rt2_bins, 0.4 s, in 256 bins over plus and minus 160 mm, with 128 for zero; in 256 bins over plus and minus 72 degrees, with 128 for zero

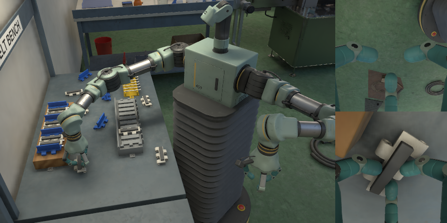R 649 -252 13, 0 0 -100, -85 52 0, 25, tips 0 -21 133, 17 11 132, -16 10 133. L 360 420 170, 0 0 -100, 0 -100 0, 38, tips 0 27 133, 23 -13 132, -23 -14 132. Base. Camera 1052 660 942, -59 -56 -58, -69 73 -1

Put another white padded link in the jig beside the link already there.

0 128 128 141 128 128 128 244 128 129 127 127 128 128 129 127 128 128 128 128 128 128 128 187 128 128 128 128 128 128 128 128 128 128 128 128
